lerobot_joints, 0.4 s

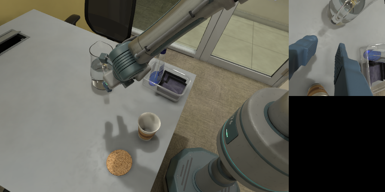R joints -19 43 100 -51 39 -94, 645 86 205, 31 -41 -86, -47 -85 24, 37. Torso joints 247. Camera 433 509 726, 14 -61 -78, -91 -38 13
{"j1.pos": -19.3, "j2.pos": 43.0, "j3.pos": 99.5, "j4.pos": -51.5, "j5.pos": 38.9, "j6.pos": -94.0, "grip.pos": 41, "t1.pos": 247.0}

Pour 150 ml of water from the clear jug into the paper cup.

{"j1.pos": -9.5, "j2.pos": 41.3, "j3.pos": 98.9, "j4.pos": -46.5, "j5.pos": 26.1, "j6.pos": -89.0, "grip.pos": 44, "t1.pos": 247.0}
